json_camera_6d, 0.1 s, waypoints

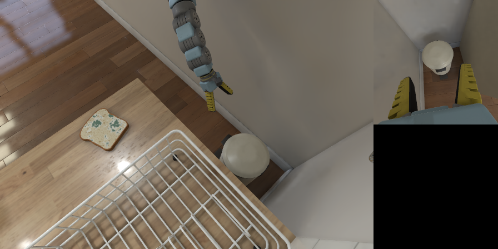R 156 -97 947, 49 72 49, -68 67 -30, 92. Base. Camera 1467, -3 -44 -90
{"arm": {"position": [0.156, -0.097, 0.947], "rotation": [0.545, 0.188, -0.817, -0.682, 0.666, -0.302], "gripper": 0.092}, "base": [0.000, 0.000, 0.000]}

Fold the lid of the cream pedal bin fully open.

{"arm": {"position": [0.157, -0.085, 0.972], "rotation": [0.545, 0.188, -0.817, -0.682, 0.667, -0.301], "gripper": 0.092}, "base": [0.001, 0.000, 0.000]}
